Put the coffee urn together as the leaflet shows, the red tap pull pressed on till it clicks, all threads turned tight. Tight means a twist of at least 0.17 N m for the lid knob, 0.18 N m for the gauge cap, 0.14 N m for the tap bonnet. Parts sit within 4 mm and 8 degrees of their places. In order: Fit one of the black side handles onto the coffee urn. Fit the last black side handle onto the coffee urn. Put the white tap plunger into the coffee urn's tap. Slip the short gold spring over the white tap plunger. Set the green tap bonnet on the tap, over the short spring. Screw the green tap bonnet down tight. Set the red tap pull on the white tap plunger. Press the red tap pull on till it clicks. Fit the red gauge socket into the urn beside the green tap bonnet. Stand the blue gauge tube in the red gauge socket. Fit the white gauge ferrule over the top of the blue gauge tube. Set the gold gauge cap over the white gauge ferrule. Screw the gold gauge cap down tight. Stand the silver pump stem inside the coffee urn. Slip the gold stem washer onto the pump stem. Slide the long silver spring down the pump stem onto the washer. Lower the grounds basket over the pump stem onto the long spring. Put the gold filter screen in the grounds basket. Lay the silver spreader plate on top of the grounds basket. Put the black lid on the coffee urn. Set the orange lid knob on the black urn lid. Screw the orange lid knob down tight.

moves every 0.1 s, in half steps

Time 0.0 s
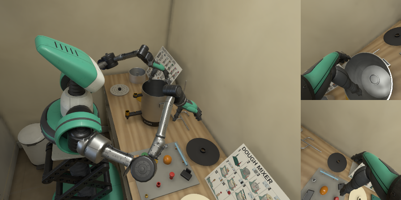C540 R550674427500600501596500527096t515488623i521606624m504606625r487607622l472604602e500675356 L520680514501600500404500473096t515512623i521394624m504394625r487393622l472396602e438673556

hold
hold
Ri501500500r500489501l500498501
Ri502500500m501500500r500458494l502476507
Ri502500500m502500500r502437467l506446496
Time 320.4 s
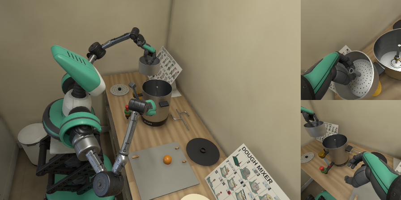C540 R495676442466581548587507549031t515524625i524569626m506570626r490540566l478539560e465695350 L507672557501600498401500486009t515467624i523442625m506442625r490457556l478458551e412668582

L533454384500522500500e558460460
L535462380502522500500e558464456
L535468378502524498500e560468452
L535476376502526500500e560474448
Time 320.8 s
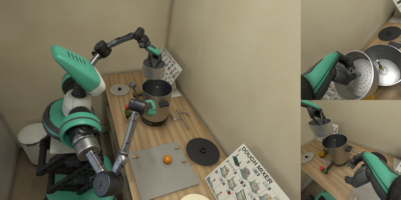C540 R495676442466581548587507549031t515524625i524569626m506570626r490540566l478539560e465695350 L514665533500600499400500502009t515467624i523442625m506442625r490457556l478458551e424660573

L535488380500528500500e556478448
L533504388500526500500e550486452
L523524416502520500500e534500470
L512542454e514514496
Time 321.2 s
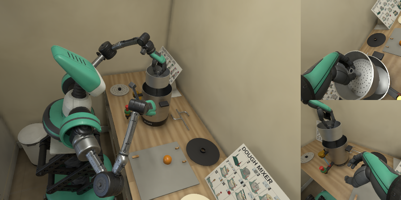C540 R495677442466581548587507549031t515524625i524569626m506570626r490540566l478539560e466695350 L519667513499600501402499518009t515467624i523442625m506442625r490457556l478458551e434657563

L504538486500504498500
L498522502
hold
hold
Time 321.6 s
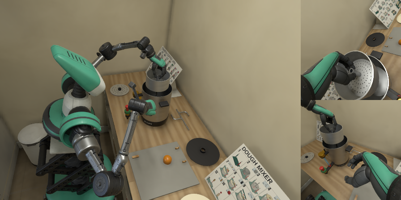C540 R495676443466581548587507549031t515524625i524569626m506570626r490540566l478539560e465695350 L519671512500600500402500519009t515467624i523442625m506442625r490457556l478458551e435659565

hold
L500506498496500500500
L500514498494500498500
L498516498494500498500
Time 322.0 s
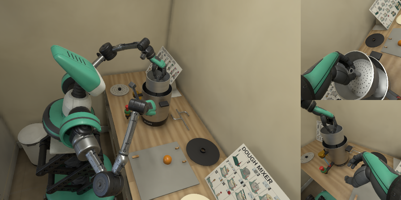C540 R495676442466581548587507549031t515524625i524569626m506570626r490540566l478539560e465695350 L520673512501600498402501519009t515467624i523442625m506442625r490457556l478458551e434660566

L498510500
L500508500
L500510500
L500514500
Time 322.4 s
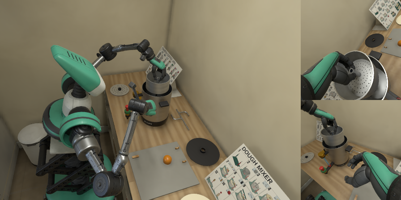C540 R495676442466581548587507549031t515524625i524569626m506570626r490540566l478539560e465695350 L520676512501600497402502519009t515467624i523442625m506442625r490457556l478458551e434662567

L498514500
L498510500
hold
hold
hold
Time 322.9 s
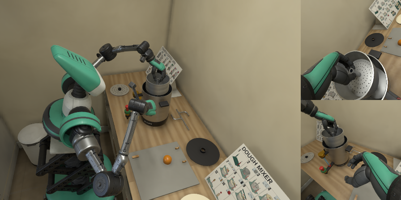C540 R495676442466581548587507549031t515524625i524569626m506570626r490540566l478539560e465695350 L519678512501600497402502519009t515467624i523442625m506442625r490457556l478458551e434663568

L500518500
L500540500
L500564500
L500572500e492524518
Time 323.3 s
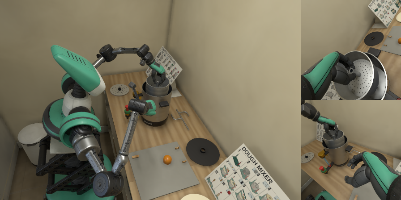C540 R495676442466581548587507549031t515524625i524569626m506570626r490540566l478539560e465695350 L520683512501600497402502519009t515467624i523442625m506442625r490457556l478458551e433666570

L500576500e492526518
L498568500e492524516
L498554500e498520510
L498536500498500500500e498516508
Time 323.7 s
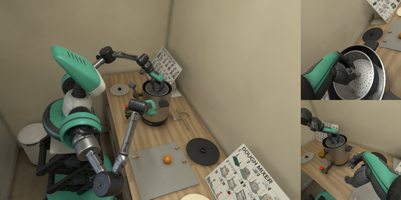C540 R495677442466581548587507549031t515524625i524569626m506570626r490540566l478539560e466695350 L519699512501600497402502519009t515467624i523442625m506442625r490457556l478458551e432671573

L500516500e498506504
hold
hold
hold
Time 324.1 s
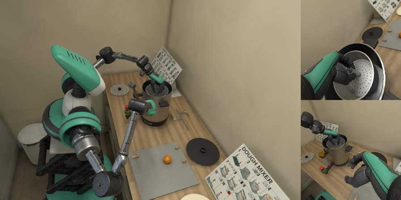C540 R495676442466581548587507549031t515524625i524569626m506570626r490540566l478539560e465695350 L520701512501600496402502519009t515467624i523442625m506442625r490457556l478458551e432672573

Lt500489496i499507497m500505498
L500500500t500494498i499504499m500502499
Lt501500500i500499500m500501500
Lt500501500m500499500
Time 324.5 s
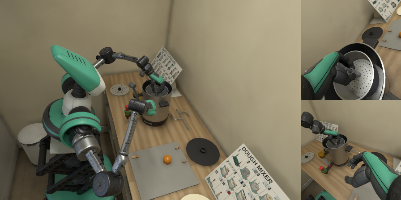C540 R495676442466581548587507549031t515524625i524569626m506570626r490540566l478539560e465695350 L520701512501600496402502519012t515468624i524441625m506442625r490457556l478458551e432672573

Lt500501500i500498500m500498500
Lt500502500i500498500m500497500
Lt500502500i500497500m500497500
L498486500t500507500i500491500m500491500r500500503l500501503
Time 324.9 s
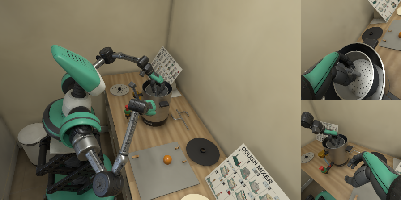C540 R495676442466581548587507549031t515524625i524569626m506570626r490540566l478539560e465695350 L520701512501600496402502519017t515471624i524438625m506438625r490457556l478458551e432672573

L498466500t500512500i500486500m500486500r500501504
L500436502t500515500i500484500m500483500r500502507l501502506
L500410506i500489500l500501503
L496410532502498500500r500499503l500500503
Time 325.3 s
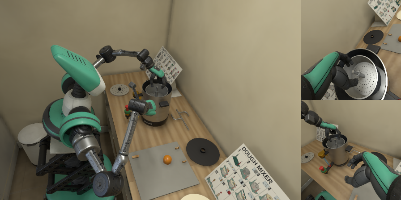C540 R495676442466581548587507549031t515524625i524569626m506570626r490540566l478539560e465695350 L520687513501600496402502519050t515486625i524421625m506420625r490459563l478460556e433668571

L494432574502496498500r500500502l500500502e472484512
L489468612500494498500r500500502e454504532
L487494628500496498500e448520540
L485522626502496498500r500501501l501500501e446532542
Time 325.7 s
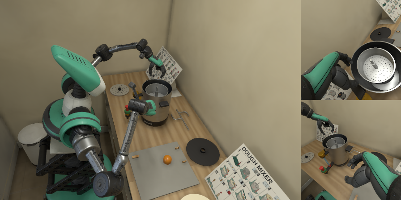C540 R495676442466581548587507549031t515524625i524569626m506570626r490540566l478539560e466695350 L518682531502600497401503516052t515487624i524420625m506420625r490459565l478460558e425668576

L481542618502496498500r500501501e446536540
L475564604502496500500
L471582592l500501501
L467596578502498502500
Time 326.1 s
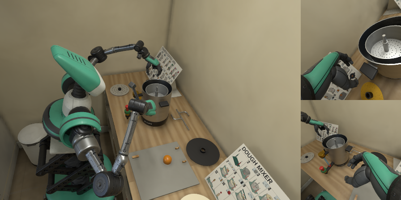C540 R495676442466581548587507549031t515524625i524569626m506570626r490540566l478539560e465695350 L513696555503600498401504514052t515487624i524420625m506420625r490460566l479461559e414677584

L466606564502498502500
L462610550502498504500
L460614542502498504500e438536516
Re498498498 L462612534e444528510
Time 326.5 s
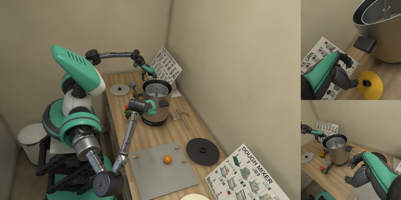C540 R495676442466581548587507549031t515524625i524569626m506570626r490540566l478539560e466695350 L506718565501600499401501512052t515487624i524420625m506420625r490460566l479461560e402685588

L468610526502498502500
L476596516
L486578508
L496548502
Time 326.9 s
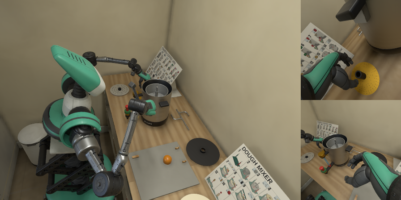C540 R495676442466581548587507549031t515524625i524569626m506570626r490540566l478539560e465695350 L502736568500600500401500511052t515487624i524420625m506420625r490460566l479461560e395690589

L500522498
hold
hold
hold
L496514502t500495500i500505500m500505500
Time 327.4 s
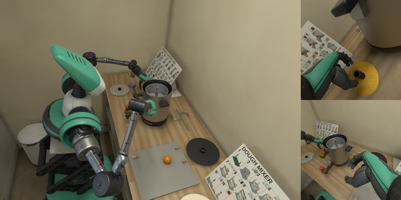C540 R495676442466581548587507549031t515524625i524569626m506570626r490540566l478539560e465695350 L502738568500600500401500511052t515487624i524420625m506420625r490460566l479461560e395691589

L494528504500502502500
L494542504t500495500i500505500m500505500
L498544502t500496500i500505500m500505500
L498532500t500496500i500505500m500505500
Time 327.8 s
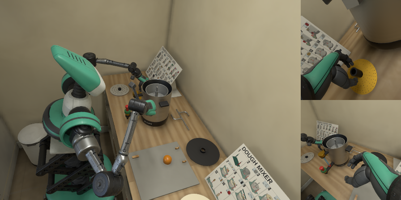C540 R495676442466581548587507549031t515524625i524569626m506570626r490540566l478539560e465695350 L501744569499600500401499512041t515482625i524426625m506425625r490460566l479461560e394692589

L500514500t500496500i500505500m500505500
Lt500495500i500505500m500505500
Lt500495500i500505500m500505500
Lt500495500i500505500m500505500
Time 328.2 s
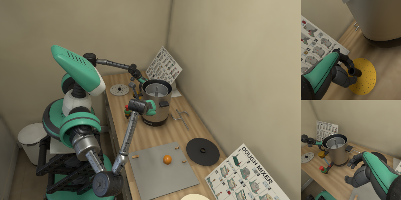C540 R495676442466581548587507549031t515524625i524569626m506570626r490540566l478539560e465695350 L501747569500600500401500512028t515476625i524433625m506433625r490460566l479461560e394693589

Lt500495500i500505500m500505500
Lt500500499i500499500m500505500
Lt500498500i500501500m500501500
Lt500492498i499504499m500502499r500500499l500500499
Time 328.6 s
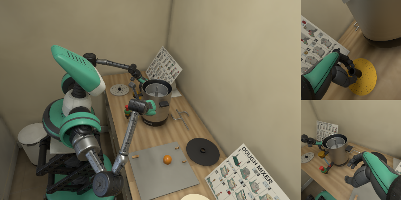C540 R495676442466581548587507549031t515524625i524569626m506570626r490540566l478539560e465695350 L501747569500600500401500512025t515475625i524435626m506436626r490460566l479461560e394693589

Lt501487497i499506498m500503498r500500497l501500497
Lt501489497
Lt501490498r500500497l501499497
Lm500504498r500500497l501499497
L498488500r500500497
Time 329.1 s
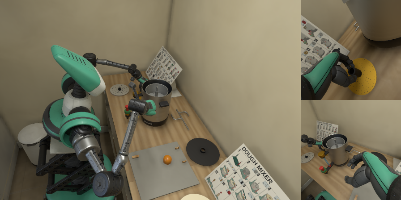C540 R495676442466581548587507549031t515524625i524569626m506570626r490540566l478539560e465695350 L501747569500600500401500512023t515473624i524435625m506436625r490460562l479461556e394693589

L498466500t501490498r500500497l500500498
L506438500t501489498i499506499r500500497l500500498
L518414502500502498500l500500498
L534398506500504496500r500499498l500499498e530474498
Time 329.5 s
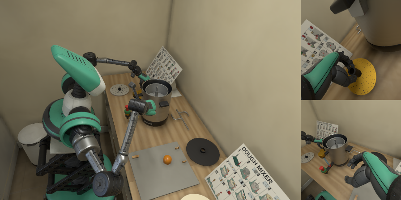C540 R495676442466581548587507549031t515524625i524569626m506570626r490540566l478539560e465695350 L502736569500600500401500513022t515473625i523435626m506436625r490460559l479460553e395691589

L550392510500506494500t501488497i499507498m500505498e548468494
L562390510500508494500t501487496i499508498m500506498
L568390508498508494500r499499499l500499499
L566390502498508494500
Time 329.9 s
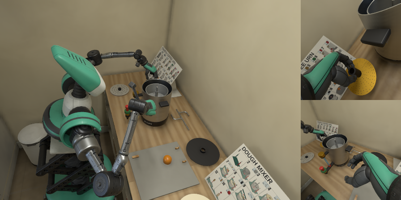C540 R495676442466581548587507549031t515524625i524569626m506570626r490540566l478539560e465695350 L512718570503600500401503517022t515473624i524435626m507436625r490459557l479459552e406685587

L564388496500508494500t501487497r500499499
L558386486500508494500e570454468
L552386472500506494500e566448464
L540388454500504496500r499498499e560446458
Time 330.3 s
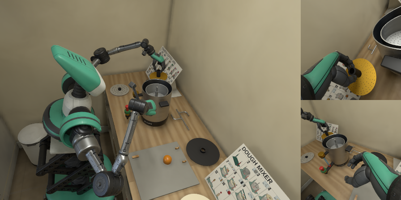C540 R495676442466581548587507549031t515524625i524569626m506570626r490540566l478539560e465695350 L526692568507600498403508523022t515473624i524435626m507436625r490458556l478459551e421676581

L528396436500504498500e550452458
L515408418500502500500e538452460
L501422402
L489442390502498502500
